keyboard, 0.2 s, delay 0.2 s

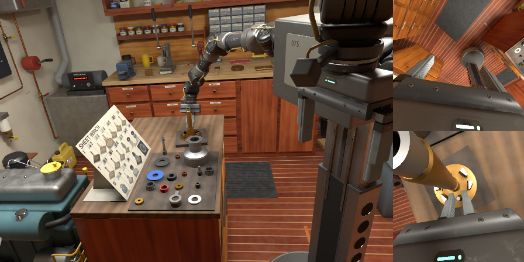R -96 704 1487, -11 88 -46, -97 0 23, 18. L 178 228 364, 0 100 0, -39 0 92, 110. Base. Camera 771, -4 44 89, 100 9 0

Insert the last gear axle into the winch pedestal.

R> d19 r13 w5 e1
